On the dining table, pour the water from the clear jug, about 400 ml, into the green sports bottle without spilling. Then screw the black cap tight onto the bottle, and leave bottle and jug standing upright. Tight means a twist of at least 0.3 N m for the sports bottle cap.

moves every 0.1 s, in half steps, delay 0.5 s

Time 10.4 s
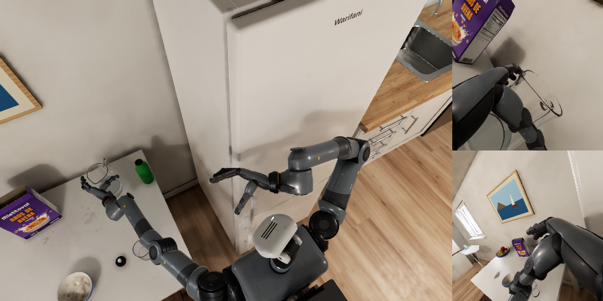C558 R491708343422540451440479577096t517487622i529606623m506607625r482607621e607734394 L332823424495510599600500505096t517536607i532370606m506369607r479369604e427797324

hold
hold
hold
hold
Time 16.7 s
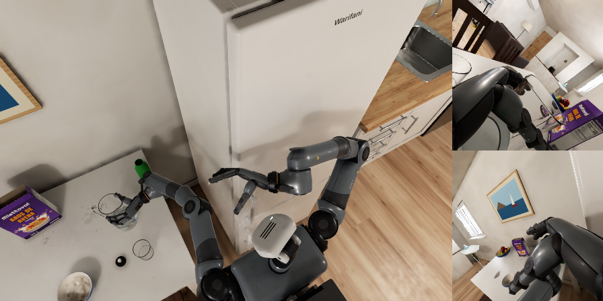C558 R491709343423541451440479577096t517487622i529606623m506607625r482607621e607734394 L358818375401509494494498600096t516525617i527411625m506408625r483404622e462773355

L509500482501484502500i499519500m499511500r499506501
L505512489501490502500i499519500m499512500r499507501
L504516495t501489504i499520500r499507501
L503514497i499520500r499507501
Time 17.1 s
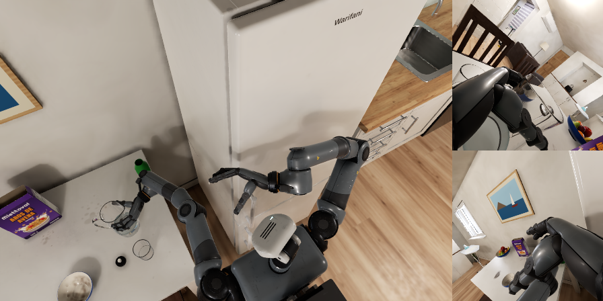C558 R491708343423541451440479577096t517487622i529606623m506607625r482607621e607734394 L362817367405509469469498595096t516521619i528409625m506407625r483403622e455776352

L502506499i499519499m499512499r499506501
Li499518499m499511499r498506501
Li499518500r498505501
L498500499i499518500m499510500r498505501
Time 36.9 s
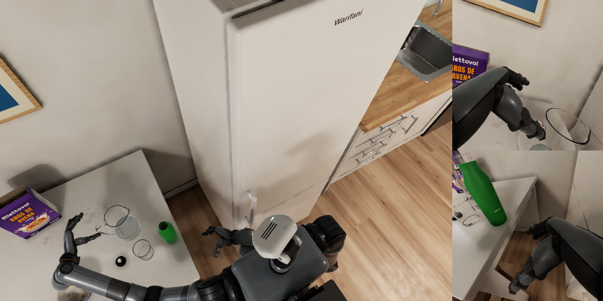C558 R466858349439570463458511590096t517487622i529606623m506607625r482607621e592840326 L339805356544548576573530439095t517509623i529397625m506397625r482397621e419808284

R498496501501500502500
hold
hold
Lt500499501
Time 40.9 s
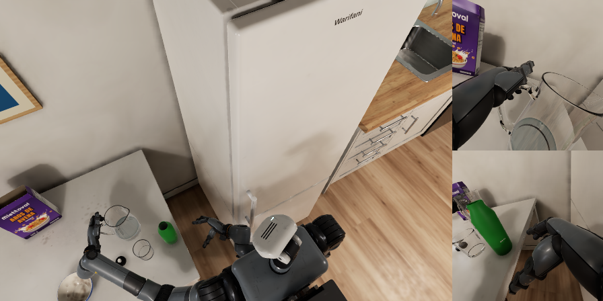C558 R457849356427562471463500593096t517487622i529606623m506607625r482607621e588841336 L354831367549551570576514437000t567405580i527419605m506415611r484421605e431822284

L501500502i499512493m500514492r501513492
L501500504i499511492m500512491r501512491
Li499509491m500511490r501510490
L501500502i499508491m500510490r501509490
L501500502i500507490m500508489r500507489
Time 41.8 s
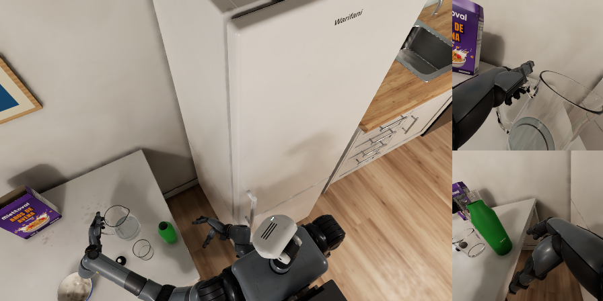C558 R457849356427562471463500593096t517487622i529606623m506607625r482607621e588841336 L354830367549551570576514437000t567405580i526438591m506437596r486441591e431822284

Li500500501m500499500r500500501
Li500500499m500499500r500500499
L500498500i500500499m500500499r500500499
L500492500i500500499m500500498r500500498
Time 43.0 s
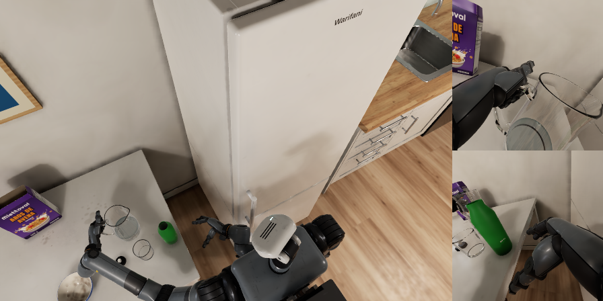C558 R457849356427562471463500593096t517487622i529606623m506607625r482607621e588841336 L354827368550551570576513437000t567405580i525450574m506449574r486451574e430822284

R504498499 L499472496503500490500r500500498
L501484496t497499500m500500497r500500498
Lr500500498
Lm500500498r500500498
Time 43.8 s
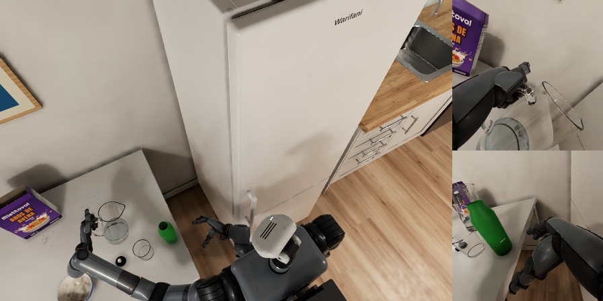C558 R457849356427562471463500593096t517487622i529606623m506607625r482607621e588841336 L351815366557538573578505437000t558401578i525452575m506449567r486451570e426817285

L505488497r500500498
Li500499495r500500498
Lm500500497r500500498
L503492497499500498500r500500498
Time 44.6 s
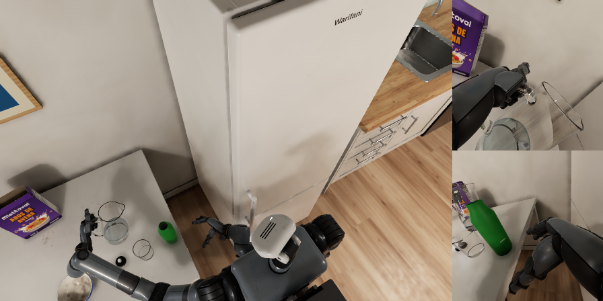C558 R457849356427562471463500593096t517487622i529606623m506607625r482607621e588841336 L352814367556539573578505437000t557401578i525452575m506451564r486450566e426818285

R502464499e500466500 L504456499r500500498e500466500
R502452499e498460501 L505446497m500499497e498458499
R504448499e498458501 L503442497i500499495r500500498e499456498
R504454499e500458500 L501446496e499458498
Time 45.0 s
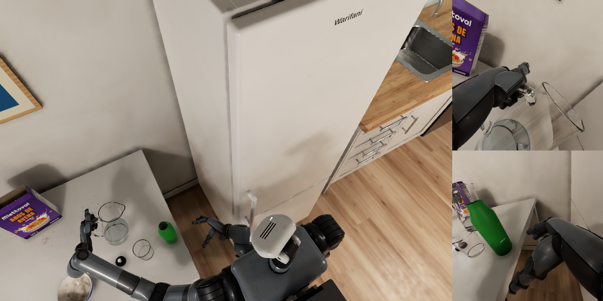C558 R457849356427562471463500593096t517487622i529606623m506607625r482607621e588840336 L352814366557538573578504437000t557401578i525453575m506452563r486450565e426817285

R502456499e500460500 L502450499i500499495r500500498e498458499
R502460499e500460500 L502454499m500499497e500460500
R502458499e500460500 L502452499i500499494r500500498e500460500
R504460499e502460501 L502454499e499460498
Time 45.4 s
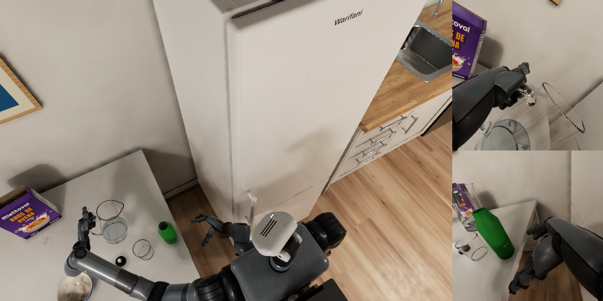C558 R457841356427562471463500593096t517487622i529606623m506607625r482607621e588832336 L352806366557538573578505437000t557401578i525454574m506452562r486450564e426809285

R504462499e502460501 L502454499m500499497e499460498
R504462499e500460500 L503456497r500500498e501460498
R502462499e500460500 L503454497e501460498
R502464499e501460498 L503458497m500499497e501460498
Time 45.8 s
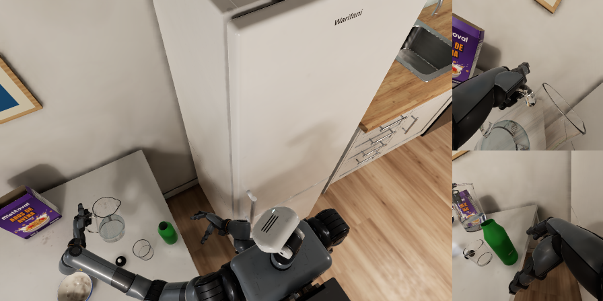C558 R457832356427562471463500593096t517487622i529606623m506607625r482607621e588824336 L352797366557538573578505437000t557401578i525454574m506452562r486450564e426800285

R504474499e503464497 L502468499r500500498e502466499
Re502480499 Le502480499
hold
Lr500500498
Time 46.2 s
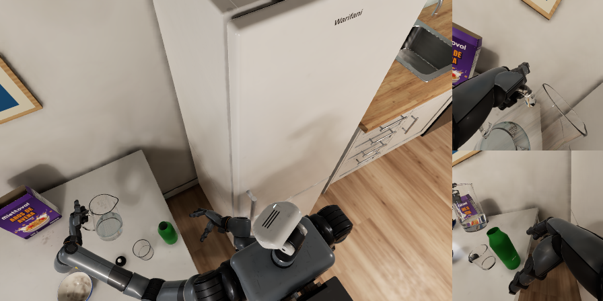C558 R457823356427562471463500593096t517487622i529606623m506607625r482607621e588815336 L352788366557538573578505437000t557401578i525455574m506452561r486451563e426792285

hold
hold
Re500498508 Lr500500498
Re504496538 L505490497
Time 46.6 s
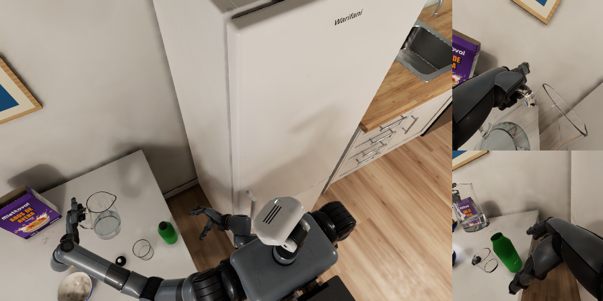C558 R457819356427562471463500593096t517487622i529606623m506607625r482607621e588811336 L352784366556538573578505437000t557401578i525455573m506453561r486451563e427787285

R502498499e507490571 Lm500499497
Re505484585
R504500499e503478586 L502492499r500500498
Re499474585
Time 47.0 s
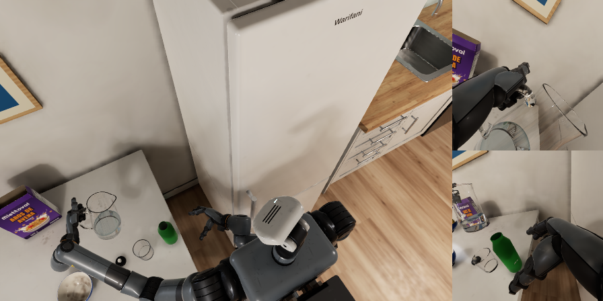C558 R457819356427562471463500593096t517487622i529606623m506607625r482607621e588811337 L352784367556538573578505437000t557401578i525455573m506453561r486451563e427787285

Re493470583
R502500501t500503501i500497501m500497500r500497500e490470574 L503490497
R494506507498498501500t500504501i500498501m500499500r500495500e488480542 L503488497498502501500
R482512512496498505500t500514503i500493502m500496500e486494513 L504486499499508504500r500500498
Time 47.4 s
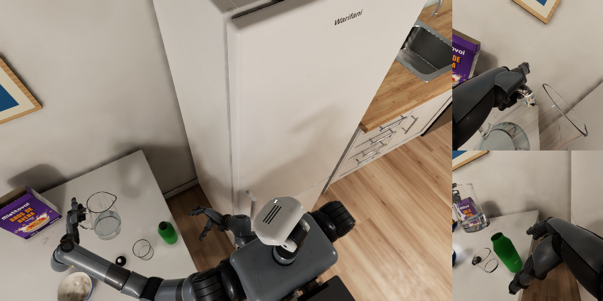C558 R457819356427562471463500593096t517487622i529606623m506607625r482607621e589807353 L352784367557538573578505437000t557401578i525455573m506453560r486452563e427787285

R468518516495498509500t500502501i500497501 L504480499500514508500
R459526522495498511500m500497500 L506478500501518513500
R452530524494496513500 L506474500501524519500
R450532523496496513500 L508472500500528521500
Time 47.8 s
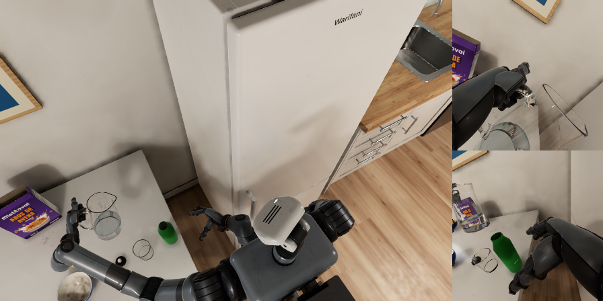C558 R456820356426561471463499593096t517489622i529605624m506606625r482605621e588802367 L352784366557538573578505437000t557401578i525455573m506453560r486452562e426787285

R451530519497498512500e459510482 L508468500500530521500r500500498
R456528510495500509500 L512470503500532523500m500499497
R460522501498500506500 L515472504502530523500
R464520494499500504500e461502485 L518474503502528521500i500498495
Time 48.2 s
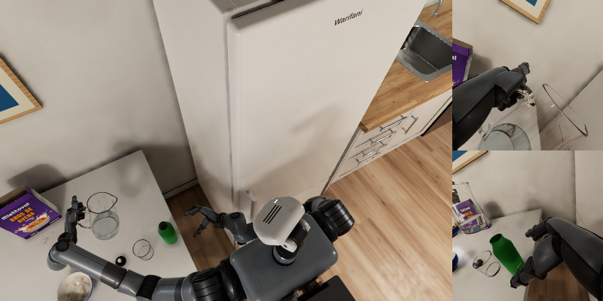C558 R448825360423555467461500592092t517493624i528600625m506602625r482602621e582803366 L353782367561542567569512429000t557401578i525455573m506453560r486452562e422782287

R467516491e461500489 L518480503501524519500r500500498
R470514487e466502482 L517482505499522518500i500498495
R471512486e467502478 L519486505498518516500m500499497
R471512486e467500478 L519486505500516515500
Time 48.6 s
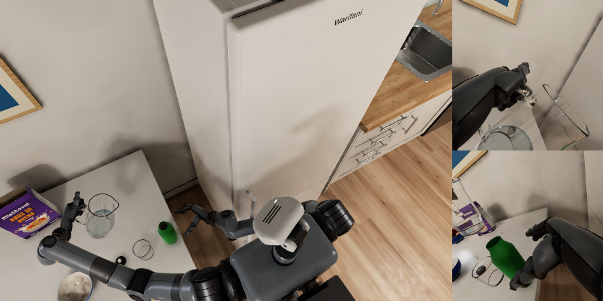C558 R437831364420548465460500592093t517492623i529601625m506602625r482602621e573805361 L354778367567552553549524416000t557401578i525455573m506453560r486452562e416772292

R473514484e467500476 L522490504500516515500i500498495
R473512484e469498479 L523490506500516515500
R479510488e471496486 L525494507500516515500
R484508491e477494494 L527496508500516515500
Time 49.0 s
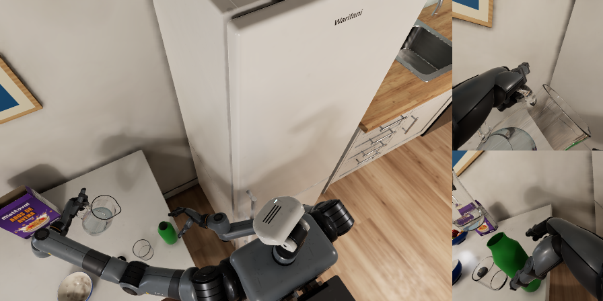C558 R429836362419547464460500591093t517492623i529601625m506602625r482602621e565806357 L357776368568560543530531410000t557401578i525456572m506453560r486453561e414766296

R493504496e488496499 L531496509500516516500i500499495m500499497
R501498498 L532500511500516516500
L536504512498514514500
L540508513498514514500t502501500
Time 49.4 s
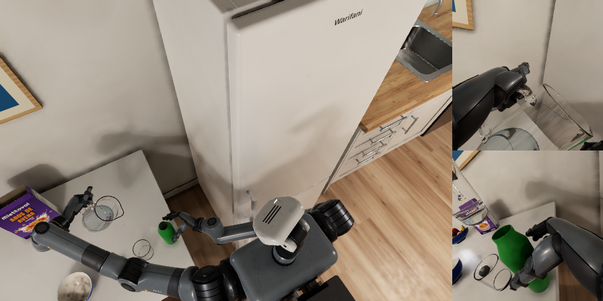C558 R422839359419547464460500591093t517492623i529601625m506602625r482602621e558805353 L361776369566566536516534407000t557401578i525456572m506453560r486453561e414765298

L542512512500514515500t504502500
L544514514500512515500t507503501i500499495r500499498
L544516514501510513500t507503501
L543516516501510513500
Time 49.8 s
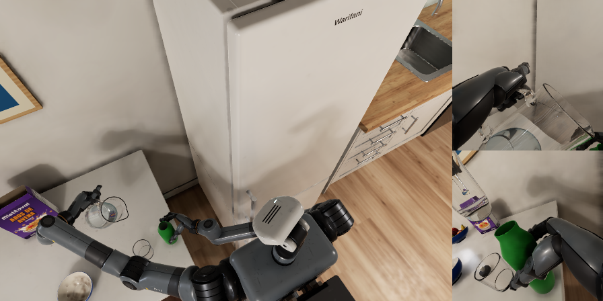C558 R420840358419547464460500592093t517492623i529601625m506602625r482602621e556805353 L368778371564572529501536407000t557401578i525456571m506453559r486453561e415768299

L543516516499510512500t504502501
L542516514499510512500i500499496m500499497
L534512512501508511500
L525504507
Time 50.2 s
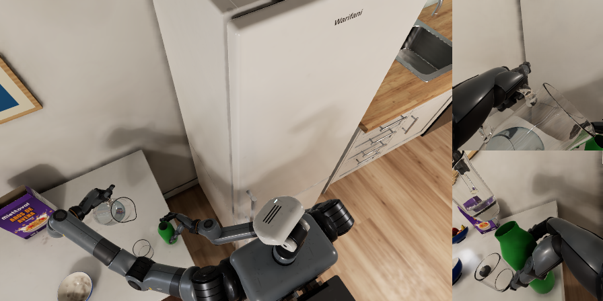C558 R420840358419547464460500592093t517492623i529601625m506602625r482602621e556805353 L376783375560577523489536407000t562403578i525457569m506453559r486453561e419775299

L514496502i500499496
L505492497498500506500
hold
Li500499496
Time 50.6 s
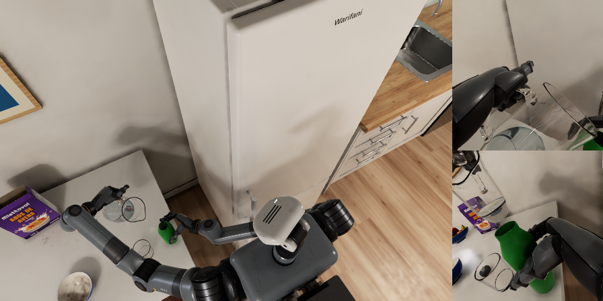C558 R420840358419547464460500592093t517492623i529601625m506602625r482602621e556805353 L385789378557580519480536409000t567405579i525457569m506454559r486453561e423780299

R502498499
hold
R505496497
hold
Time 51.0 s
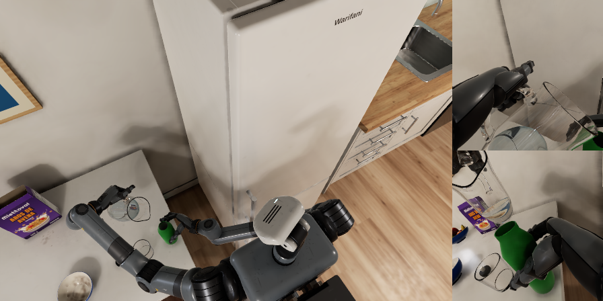C558 R421840358419547464460500592093t517492623i529601625m506602625r482602621e556805353 L388790379556581519479536409000t567406580i525457568m506454559r486453562e424781298

L501490498500500506500
hold
hold
Rt500501500i500501499
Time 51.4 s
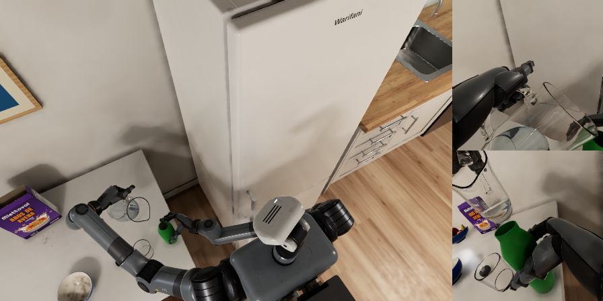C558 R420840358419547464460500592093t517492623i529601625m506602625r482602621e556805353 L387790379556581519479536409000t567406580i525457568m506454559r486453562e424781298

Rt500507500i500496499m500494500r501494500 L505492495502500507500
Rt500513500i499490499m500488500r501489500 L508494492505498512500
Rt500512500m500488500r501488500 L513498491506496514500
Rt500511500i499491499m500488500r501488500 L515498492508496515500
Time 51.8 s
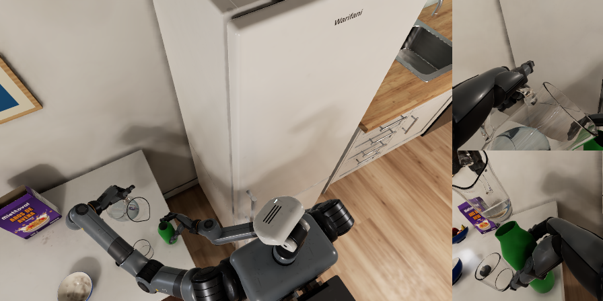C558 R421840358419547464460500592093t517492623i529601625m506602625r482602621e557805353 L387790379555581519479536409000t567406580i525457568m506454559r486453562e424781298

Rt500513500i499489500m500488500r501488500 L515498490511496513500
Rt500513500i499487500m500488500r501488500 L515498490512496516500
Rt500506500i500497501m500499500r500497500 L518502488512496516500i500499496
Rt501520498i500493500m500498499r500499500 L518500488510496515500
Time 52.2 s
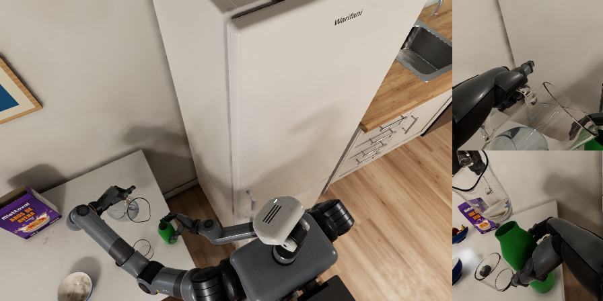C558 R421840358419547464460500592075t517502624i528593625m506594625r483594621e557805353 L388791379552582522478538410000t567406580i525457568m506454559r486453562e426784295

Rt502532495i499487499m500495498 L518500488510496515500
Rt502533494i499483498m500492498r500496499 L516500488510496515500
Rt502532494i499481498m500490498 L515500490509498513500
L513496491507498512500
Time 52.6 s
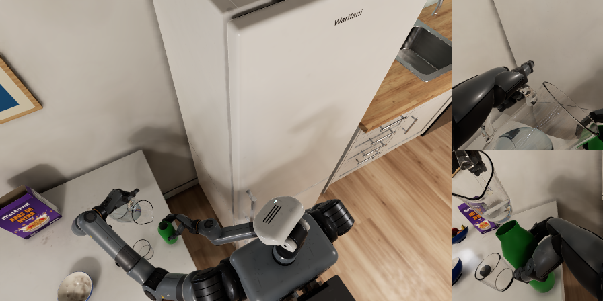C558 R421840358419547464460500592061t517506624i527585625m506584625r484580621e556805353 L391793377545584531478544413000t567406579i525457567m506454559r486453562e430791290

L508494494504500509500
Rm500490499
hold
hold
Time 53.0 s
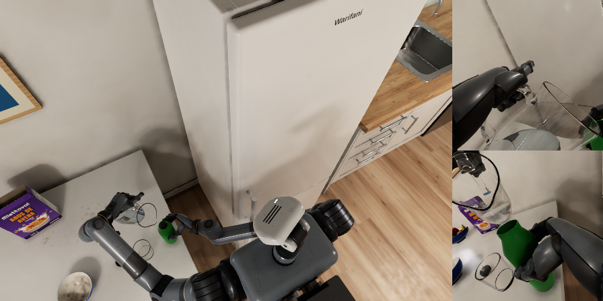C558 R421840358419547464460500592060t517510623i527586625m506586624r484582621e556805353 L394795376538584539477549416000t567405579i525457567m506454559r486454562e436796286

hold
hold
hold
hold
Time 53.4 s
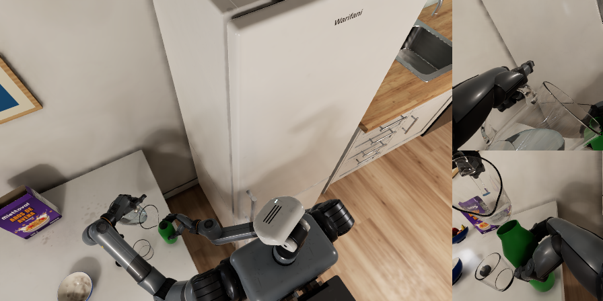C558 R421840358419547464460500592060t517510623i527586625m506586624r484582621e556805353 L395796375536584542476551418000t567405579i525458567m506454559r486454562e437797285

L502492499500500506500
hold
hold
hold
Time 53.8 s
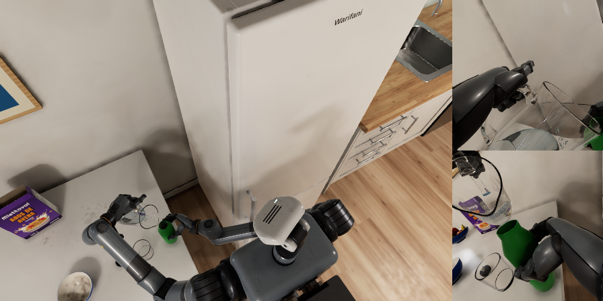C558 R421840358419547464460500592060t517510623i527586625m506586624r484582621e556805353 L395796375536584541476551418000t567405579i525458567m506454559r486454562e437797285

hold
hold
hold
hold
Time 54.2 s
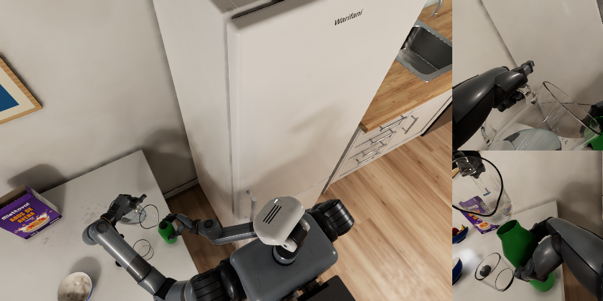C558 R421840358419547464460500592060t517510623i527586625m506586624r484582621e556805353 L395796375536584542476551418000t567405579i525458567m506454559r486454562e437797285

hold
hold
Rt503532494 L505490497500500508500
L507490498501500513500
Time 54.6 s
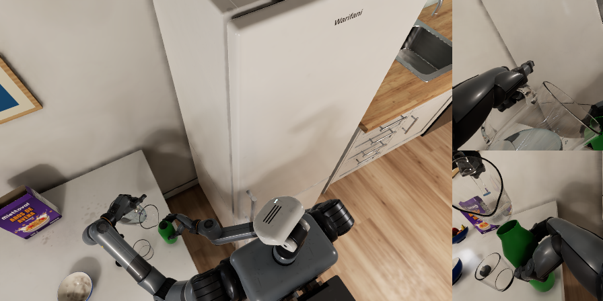C558 R421840358419547464460500592060t517510623i527586625m506586624r484582621e556805353 L395796375536584542476551418000t567405579i525458567m506454559r486454562e437797285

L509492498503500513500
L508494500503500513500
L510496501503500513500
L510496501503500513500
